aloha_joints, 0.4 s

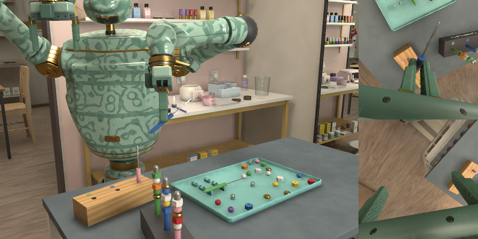R joints 144 23 -93 95 -93 125 -149, 403 -75 389, 0 0 -100, 0 100 0, 110. L joints 131 50 -112 111 121 -94 2, 528 252 213, 28 5 -96, 95 9 29, 9. Torso joints 262. Base. Camera 1378 374 410, -97 -9 -23, -9 100 -1
[2.291, 0.879, -1.962, 1.930, 2.109, -1.633, 0.027, 0.08, 2.506, 0.405, -1.616, 1.659, -1.627, 2.185, -2.606, 1.00, 0.262, 0.000, 0.000, 0.000]

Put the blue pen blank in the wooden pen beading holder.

[2.321, 0.638, -1.977, 1.809, 2.149, -1.786, -0.027, 0.00, 2.506, 0.406, -1.616, 1.659, -1.627, 2.185, -2.605, 1.00, 0.262, 0.000, 0.000, 0.000]
